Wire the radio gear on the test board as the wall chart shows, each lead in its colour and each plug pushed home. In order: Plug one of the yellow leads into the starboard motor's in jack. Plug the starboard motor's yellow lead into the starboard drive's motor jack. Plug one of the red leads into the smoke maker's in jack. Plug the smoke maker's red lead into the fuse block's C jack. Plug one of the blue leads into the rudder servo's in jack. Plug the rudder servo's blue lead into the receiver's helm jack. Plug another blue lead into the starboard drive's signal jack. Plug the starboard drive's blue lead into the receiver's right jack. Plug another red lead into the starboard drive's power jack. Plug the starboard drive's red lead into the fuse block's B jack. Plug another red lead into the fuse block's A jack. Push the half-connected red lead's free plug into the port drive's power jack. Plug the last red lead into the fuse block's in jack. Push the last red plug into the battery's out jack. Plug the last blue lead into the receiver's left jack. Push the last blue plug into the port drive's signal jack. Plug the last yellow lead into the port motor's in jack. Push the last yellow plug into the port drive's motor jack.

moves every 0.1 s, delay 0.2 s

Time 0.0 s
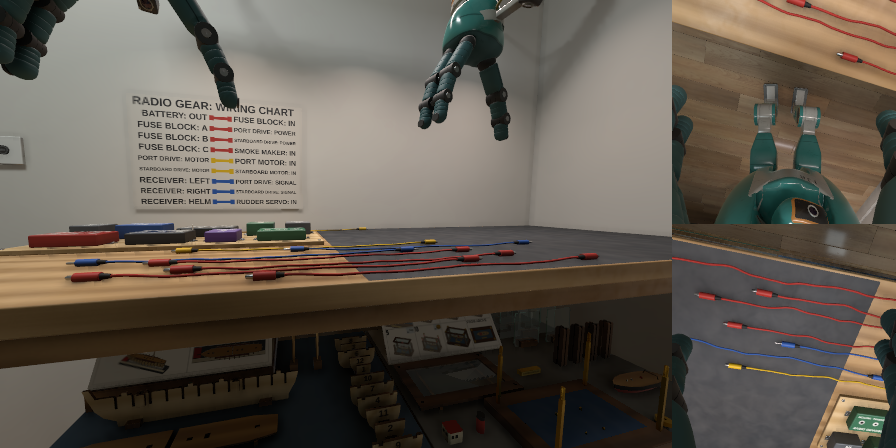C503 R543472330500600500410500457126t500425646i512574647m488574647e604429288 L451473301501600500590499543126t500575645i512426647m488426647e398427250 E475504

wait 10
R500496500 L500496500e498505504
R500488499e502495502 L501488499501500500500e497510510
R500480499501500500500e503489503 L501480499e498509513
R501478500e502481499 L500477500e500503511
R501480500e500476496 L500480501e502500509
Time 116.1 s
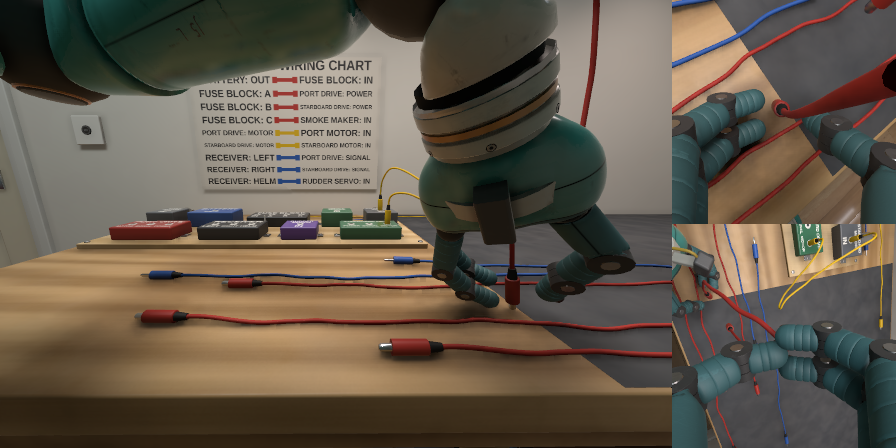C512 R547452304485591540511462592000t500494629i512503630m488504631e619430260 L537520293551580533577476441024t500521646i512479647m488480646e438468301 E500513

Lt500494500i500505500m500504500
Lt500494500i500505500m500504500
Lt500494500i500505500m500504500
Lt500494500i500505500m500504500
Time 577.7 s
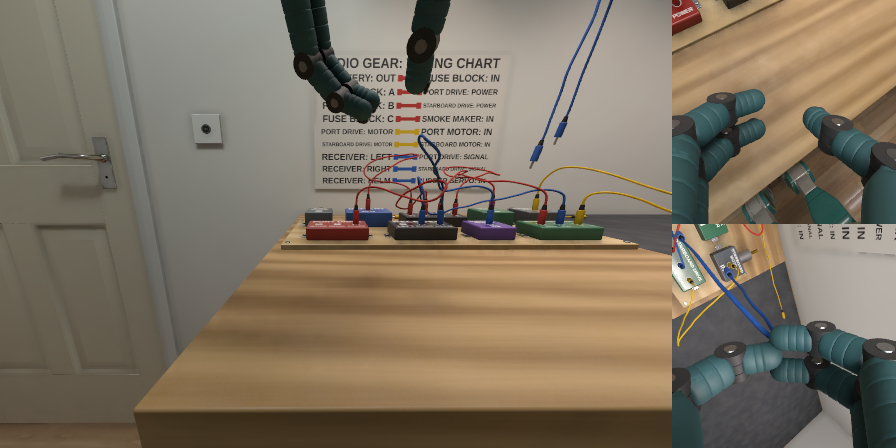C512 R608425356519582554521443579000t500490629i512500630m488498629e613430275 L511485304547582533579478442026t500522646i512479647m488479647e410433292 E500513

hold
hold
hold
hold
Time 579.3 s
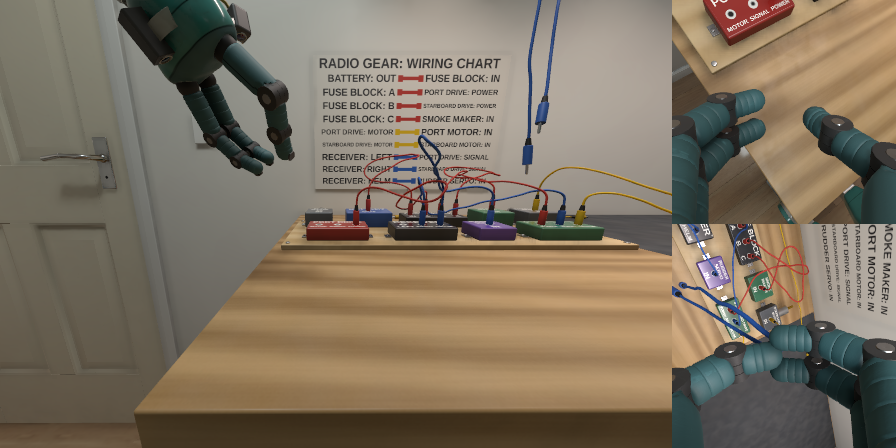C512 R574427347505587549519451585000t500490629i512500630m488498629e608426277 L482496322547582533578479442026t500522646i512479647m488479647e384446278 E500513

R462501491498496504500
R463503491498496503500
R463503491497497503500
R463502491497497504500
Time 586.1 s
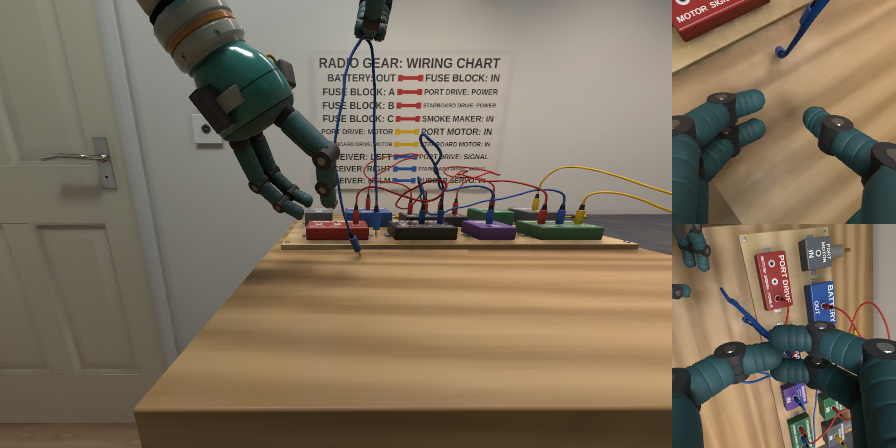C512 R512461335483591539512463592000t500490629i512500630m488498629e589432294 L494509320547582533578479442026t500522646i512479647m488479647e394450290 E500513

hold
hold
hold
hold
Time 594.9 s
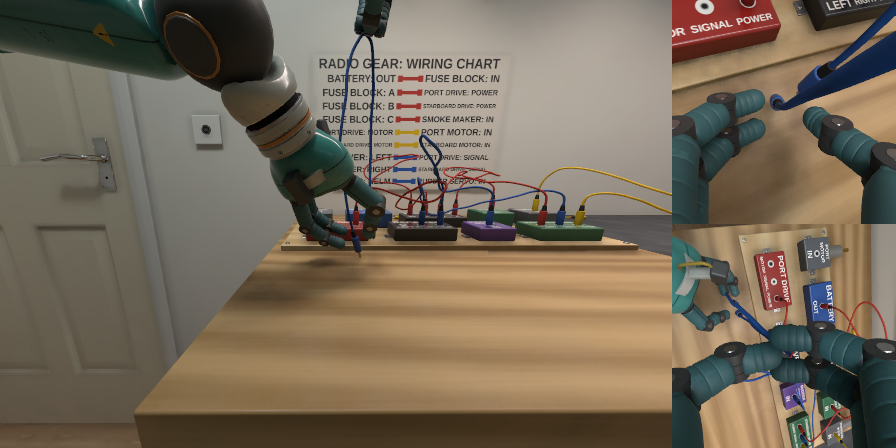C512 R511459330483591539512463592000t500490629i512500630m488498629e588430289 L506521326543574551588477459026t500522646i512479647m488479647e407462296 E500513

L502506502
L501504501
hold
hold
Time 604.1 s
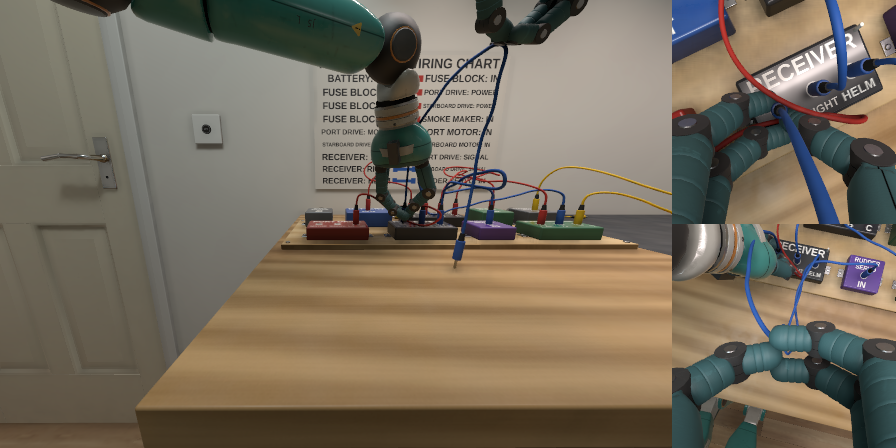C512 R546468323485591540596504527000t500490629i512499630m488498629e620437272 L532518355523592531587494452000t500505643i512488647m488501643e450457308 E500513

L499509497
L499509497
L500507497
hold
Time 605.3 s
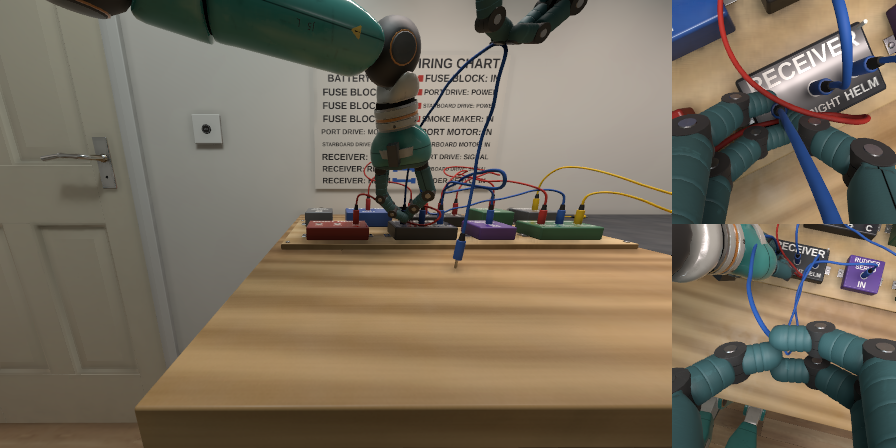C512 R546468323485591540596504527000t500490629i512499630m488498629e620437272 L531519355523592531587494452000t500505643i512488647m488501643e450457308 E500513

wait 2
L500507499
L500508499
hold
L500508499
hold
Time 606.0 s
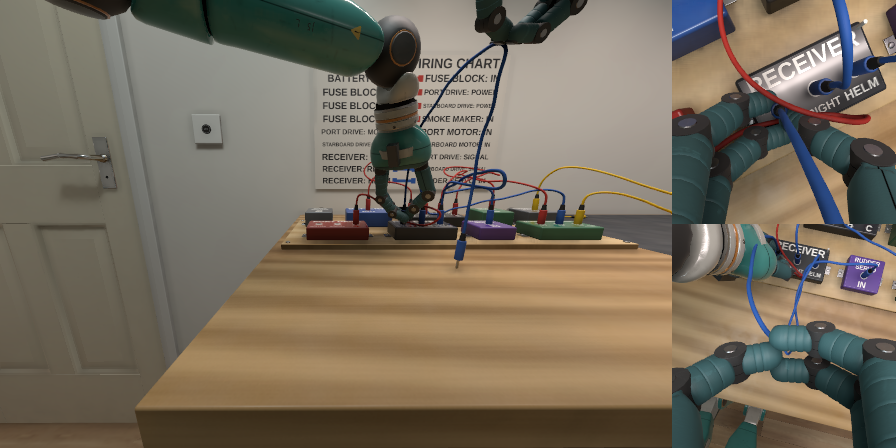C512 R546468323485590540596504527000t500490629i512499630m488498629e620437272 L531519355523592531587494452000t500505643i512488647m488501643e450457308 E500513

hold
L500506499
L500503499
L500501499
L500499499
L500499499
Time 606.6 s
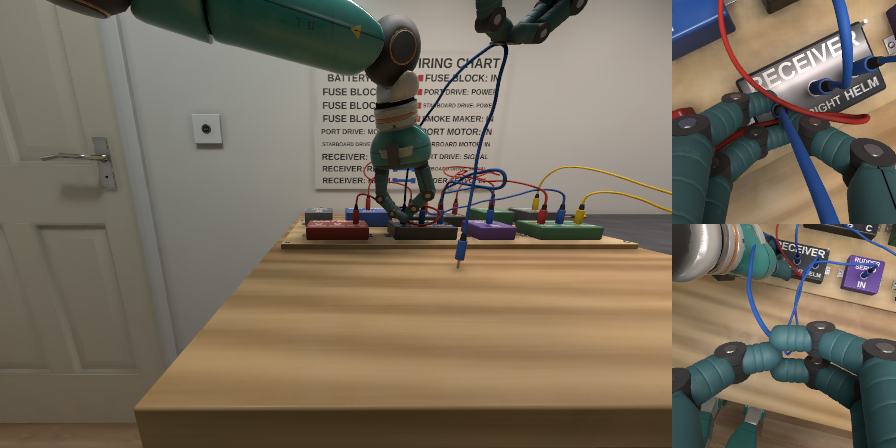C512 R546468323485591540596504527000t500490629i512499630m488498629e620437272 L531519355523592531587494452000t500505643i512487647m488501643e449457308 E500513

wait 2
Lt500483490i500520491m500508496
Lt500495496i500510495m500497500
Lt500509501i500498499m500485503
Lt500514502i500494499m500483503
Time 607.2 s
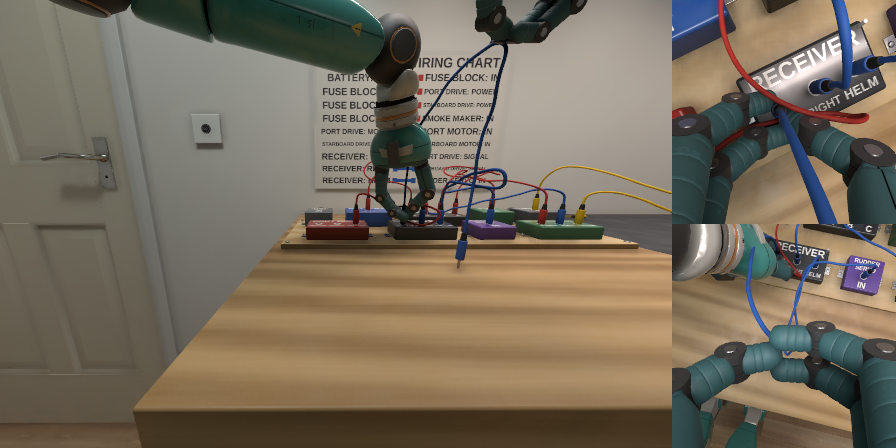C513 R546468323485591540596504527000t500490629i512499630m488498629e620437271 L531519355523592530587494452000t500506643i512487647m488501643e450457308 E500513

Lt500515503i500493500m500483504
Lt500509502i500494500m500490502
Lt500503501i500498500
hold
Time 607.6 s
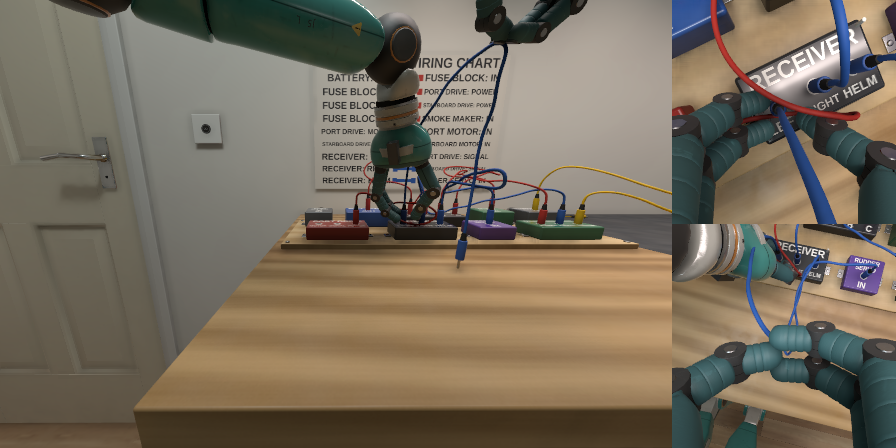C512 R546468323485591540596504527000t500490629i512499630m488498629e620437271 L531519354523593530587494452019t500519645i512482646m488484646e450457308 E500513

Li500501500m500498500
hold
L500501500
hold
L499499498
L498496495
L496493492
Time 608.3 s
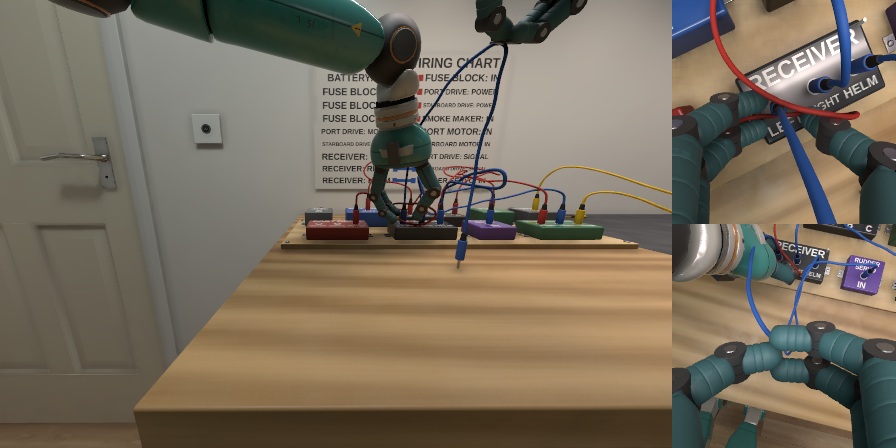C512 R546468323485591540596504527000t500490629i512499630m488498629e620437271 L531519354523593530587494452023t500520646i512481646m488481647e450457308 E500513

L493490489m500501500
L491487485
L490485481
L492488484
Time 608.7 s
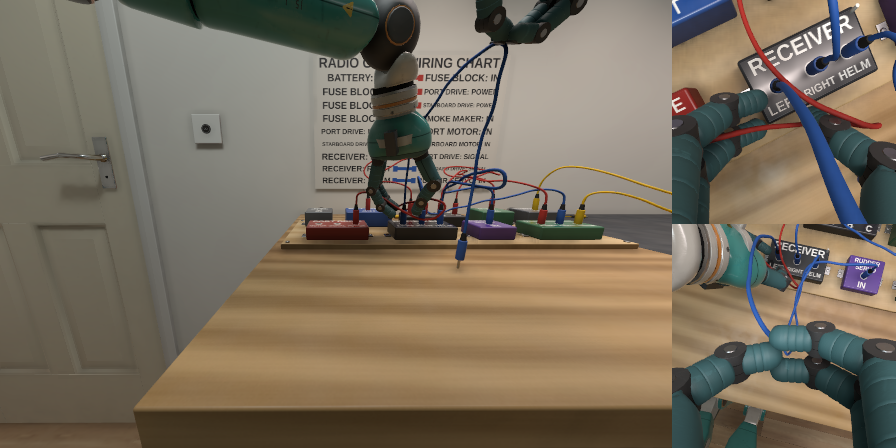C512 R546468323485591540596504527000t500490629i512499630m488498629e620437271 L529515350523592530587494452023t500520646i512481646m488481647e446454308 E500513

hold
L499499499
hold
hold
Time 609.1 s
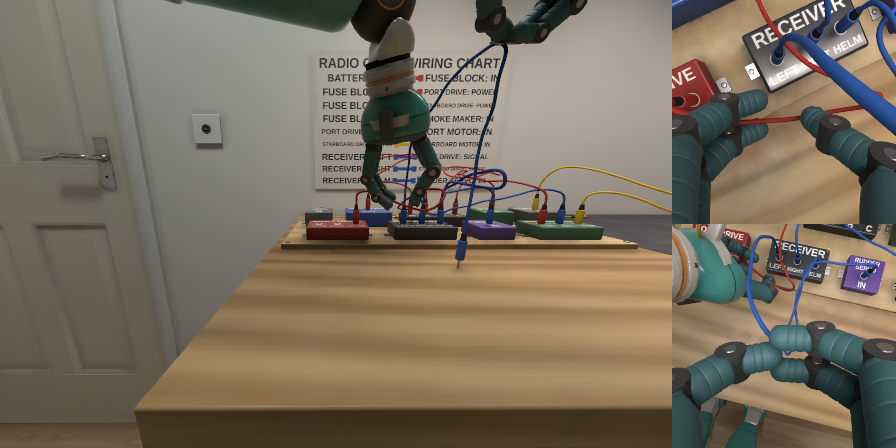C512 R546468323485591540596504527000t500490629i512499630m488498629e620437272 L526511345523592530587494452022t500520646i512481646m488481647e442451307 E500513

L498489499t500502500i500498500m500498500
L496478499
L494475499m500498500
L491478498
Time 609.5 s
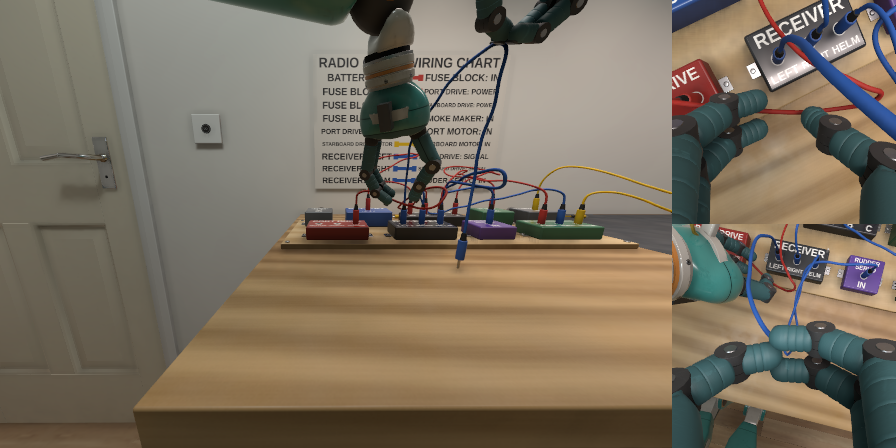C512 R546468323485591540596504527000t500490629i512499630m488498629e620437271 L526509345523593530587494452023t500521646i512481646m488481647e441450307 E500513

R499502500 L488483495500500499500
R498505500 L485489492501501498500e481489495
R498506500 L486495484501501497500e477493495
R497507500 L488500477501501496500e478498496
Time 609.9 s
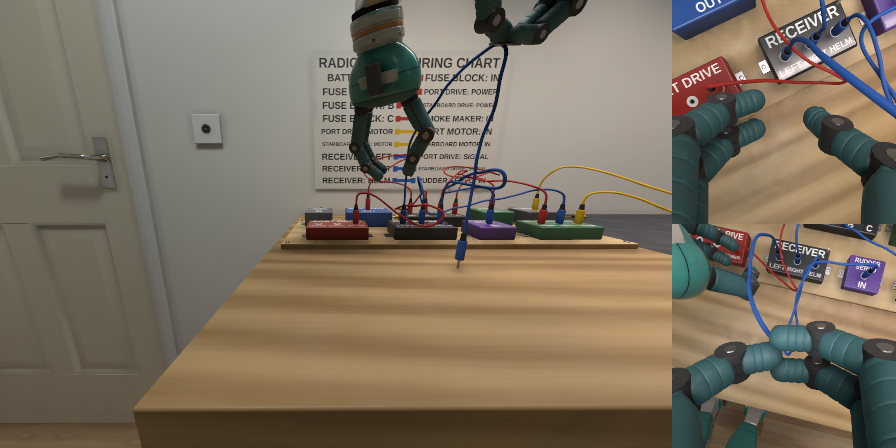C512 R546469323485591540596504527000t500490629i512499630m488498629e620437272 L521499343524592531587493452026t500522646i512479646m488479647e437445305 E500513

R497507500 L492503472501501496500e481499496
R496506500 L496502469501502496500
R494505499 L498502468501502496500
R491503499 L498502468501501496500
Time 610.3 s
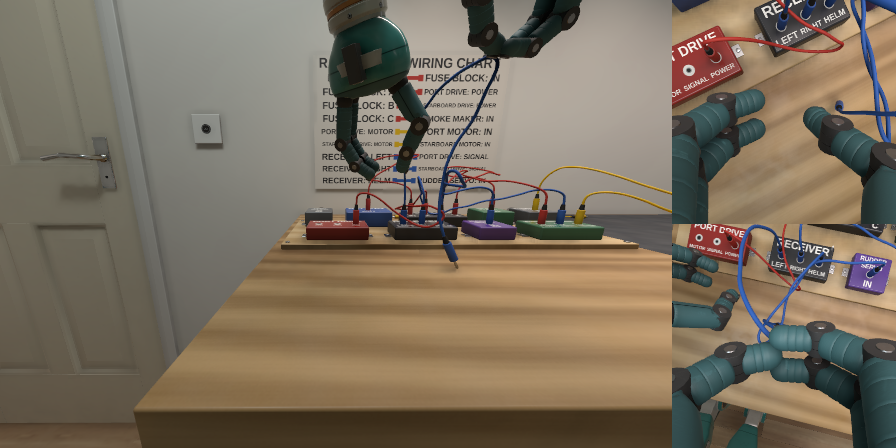C512 R545472323485591540596504527000t500490629i512499630m488498629e620437272 L517499333530590532586489450026t500522646i512479646m488479647e427443303 E500513

R490502499 L498503467501501497500
R489502499 L498503467501501497500
R489502499 L498503468501501496500
R490501499 L498504470501502496500e496497497
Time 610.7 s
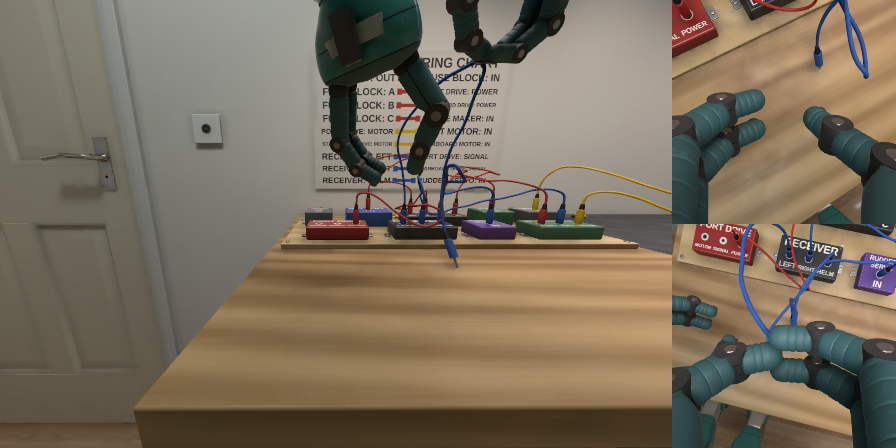C512 R541473322485591540596504527000t500490629i512499630m488498629e618437275 L517499318536587533584486448026t500522646i512479646m488479647e422442302 E500513

R492501500 L502508476501502496500
R494501500 L507513483501501496500
L512519491500501496500
L515521498500501496500
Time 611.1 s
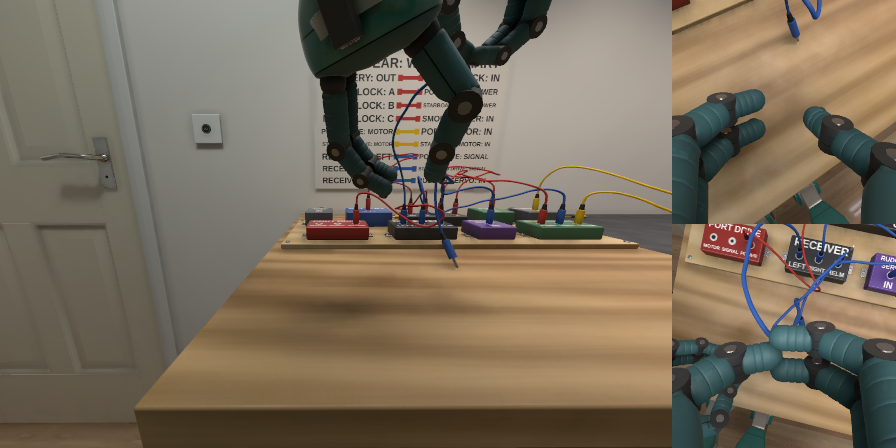C512 R537473322485591540596504527000t500490629i512499630m488498629e615437278 L517502306542584535582482446026t500522646i512479646m488479647e421442301 E500513

L510514500501501498500
L503505500
hold
L500500500
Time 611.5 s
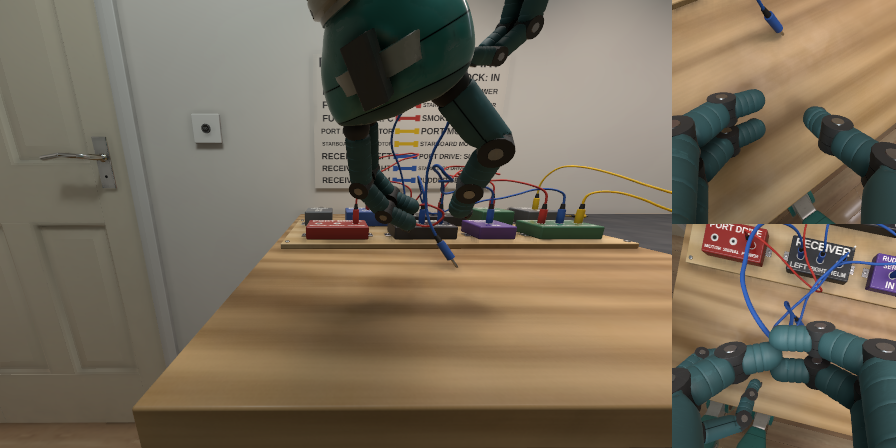C513 R536474322485591540596504527000t500490629i512499630m488498629e614436278 L522509305545582535581479445026t500522646i512479646m488479647e425448304 E500513

hold
R500500500 L500500502
L500500509
L500500517
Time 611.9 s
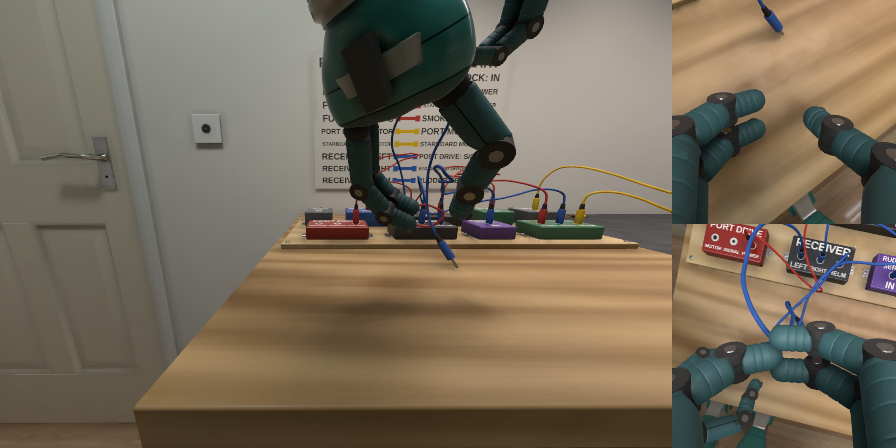C512 R536473322485591540596504527000t500490629i512499630m488498629e614436278 L522509305545582535581479445026t500522646i512479646m488479647e425448304 E500513

L500500521
L500500519e496500499
L500500512e499499499
Le499498500
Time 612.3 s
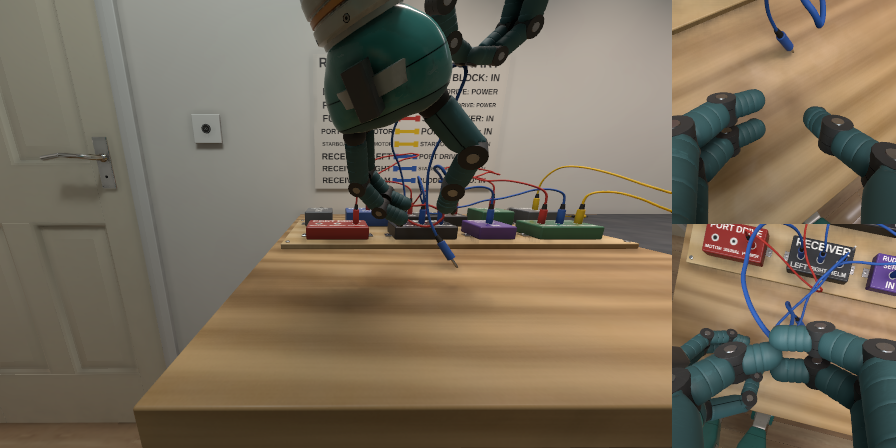C512 R536473322485591540596504527000t500490629i512499630m488498629e614436278 L522509312545582535581479445026t500522646i512479646m488479647e423449304 E500513

Re500498499
hold
hold
hold
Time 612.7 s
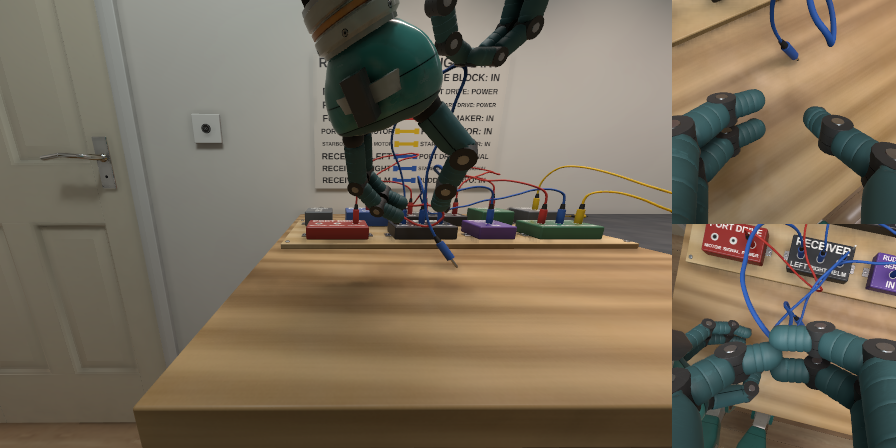C513 R536473322485591540596504527000t500490629i512499630m488498629e614436278 L522508314545582535580479444026t500522646i512479646m488479647e423448304 E500513

hold
hold
R500497500 L501499501
R500494500 L501499502499500500500
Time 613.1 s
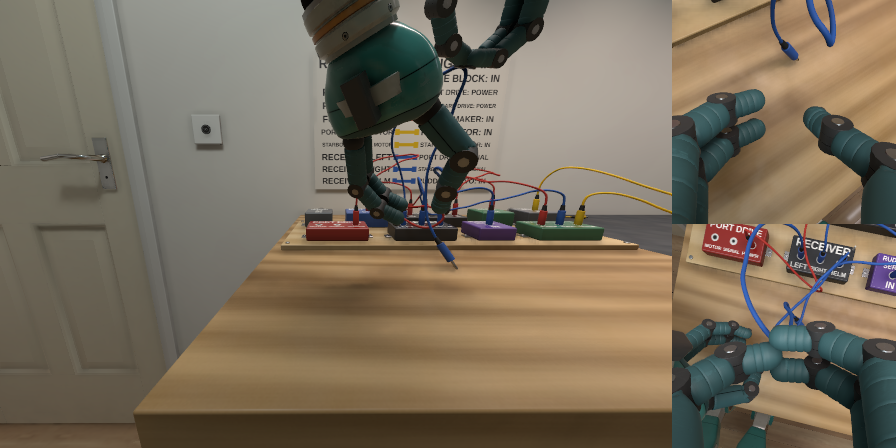C512 R536474322485591540596504527000t500490629i512499630m488498629e614436278 L522509314545582535581479445026t500522646i512479646m488479647e423448304 E500513

R500493500
R500494500
hold
R500499500
